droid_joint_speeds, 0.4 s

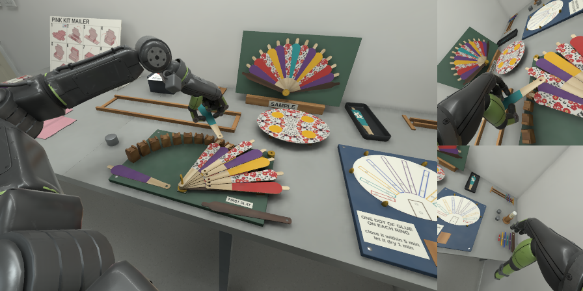R joints 143 63 -97 85 97 -98 22, 440 -385 1163, 0 0 -100, 100 0 0, 96, tips 15 -12 123, 21 106 124, 4 106 125, -13 107 122, -28 104 102. L joints 123 79 -108 106 104 -61 -10, 468 347 948, 10 0 -100, -82 57 -8, 11, tips 17 -27 106, 18 -63 107, 6 -44 70, -10 -41 62, -21 -40 56. Torso joints 273. Base. Head 35 40. Camera 90 50 1252, 63 44 -64, 58 -82 0

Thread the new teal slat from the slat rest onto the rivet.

[0.00, 0.00, 0.00, 0.00, 0.00, 0.00, 0.00, 0.00, 0.000, 0.000, 0.000, 0.000, 0.000, 0.000, 0.000, 0.000, 0.000, 0.000, 0.000, 0.000, 0.000, 0.000, 0.000, -0.23, -0.37, 0.14, -0.21, 0.86, -0.25, -1.54, 0.90, 0.000, 0.000, 0.000, 0.000, 0.000, 0.000, 0.000, 0.000, 0.000, 0.000, 0.000, 0.000, 0.000, 0.000, 0.000, 0.001, 0.000, 0.000, 0.000, 0.00, 0.00]
